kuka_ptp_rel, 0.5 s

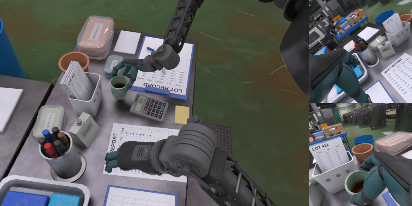R joints 59 59 -94 110 2 -64 160, 579 -272 103, 60 36 -71, 50 -86 -1, 63, tips 14 7 124, 24 84 125, 6 85 125, -10 40 61. L joints 39 27 -27 107 40 -88 13, 578 144 267, 1 -4 -100, -91 42 -3, 96, tips 15 12 123, 21 -106 124, 4 -106 125, -13 -107 122. Torso joints 375. Base. Camera 613 372 846, -16 -57 -81, -98 20 6

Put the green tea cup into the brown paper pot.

R: PTP_REL {A1 2.38, A2 13.94, A3 4.68, A4 4.26, A5 7.93, A6 5.99, A7 -6.72}
R: GRIP(47.8)
R: SET_ring({ring_x 0.0, ring_y 1.0, ring_z -3.7})
L: PTP_REL {A1 -0.01, A2 0.06, A3 0.04, A4 0.01, A5 0.04, A6 -0.01, A7 -0.04}
